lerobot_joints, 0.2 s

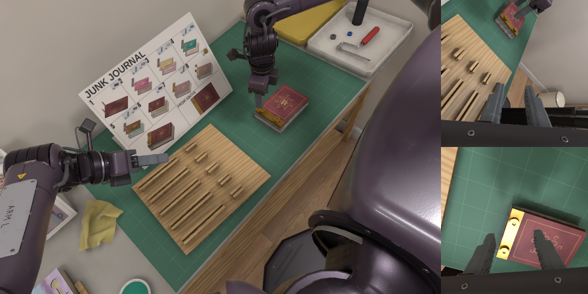R joints 73 49 -90 94 -78 -12 116, 473 -237 113, 0 0 -100, 32 -95 0, 50. L joints 97 46 -118 81 -45 61 -97, 496 133 250, -32 -76 -57, -71 -21 67, 26. Torso joints 824. Base. Camera 118 250 831, 41 -33 -85, -77 -63 -13
{"right_j1.pos": 72.7, "right_j2.pos": 48.8, "right_j3.pos": -89.6, "right_j4.pos": 94.2, "right_j5.pos": -77.7, "right_j6.pos": -12.3, "right_j7.pos": 115.5, "right_grip.pos": 45, "left_j1.pos": 97.2, "left_j2.pos": 45.8, "left_j3.pos": -117.9, "left_j4.pos": 81.3, "left_j5.pos": -44.8, "left_j6.pos": 60.9, "left_j7.pos": -97.1, "left_grip.pos": 24, "t1.pos": 824.3, "forward.pos": 0.0, "left.pos": 0.0, "turn_left.pos": 0.0}

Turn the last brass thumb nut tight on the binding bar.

{"right_j1.pos": 83.1, "right_j2.pos": 49.9, "right_j3.pos": -95.8, "right_j4.pos": 98.4, "right_j5.pos": -79.5, "right_j6.pos": -6.0, "right_j7.pos": 119.8, "right_grip.pos": 45, "left_j1.pos": 96.9, "left_j2.pos": 45.7, "left_j3.pos": -118.0, "left_j4.pos": 81.1, "left_j5.pos": -44.6, "left_j6.pos": 60.8, "left_j7.pos": -97.2, "left_grip.pos": 24, "t1.pos": 826.5, "forward.pos": 0.0, "left.pos": 0.0, "turn_left.pos": 0.0}
